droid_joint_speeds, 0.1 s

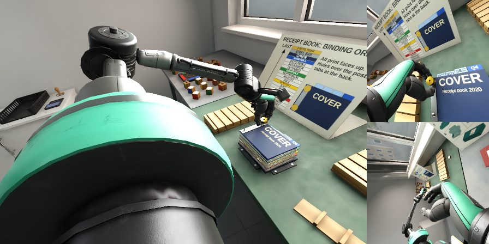R joints 114 86 -96 122 -15 45 -123, 423 -122 1136, -28 93 25, 70 38 -60, 19, tips 15 30 124, 24 64 125, 6 64 125, -10 40 66, -22 39 59. L joints 30 107 -40 114 63 -40 58, 463 486 840, -1 0 -100, -93 -38 1, 30, tips 15 -24 124, 23 -70 125, 6 -70 126, -10 -41 66, -21 -39 59. Torso joints 189. Base. Head 73 34. Camera 111 85 1248, 13 79 -60, 94 -30 -18

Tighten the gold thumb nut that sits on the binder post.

[0.00, -0.01, 0.00, 0.00, 0.00, -0.01, 0.00, 0.80, 0.000, 0.000, 0.000, 0.000, 0.000, 0.000, 0.000, 0.000, 0.000, 0.000, 0.000, 0.000, 0.000, 0.000, 0.000, 0.00, -0.89, 0.55, 0.00, -0.69, -2.08, 1.71, 0.69, 0.000, 0.000, 0.000, 0.000, 0.000, 0.000, 0.000, 0.000, 0.000, 0.000, 0.000, 0.000, 0.000, 0.000, 0.000, 0.000, 0.000, 0.000, 0.00, 0.00, 0.00]
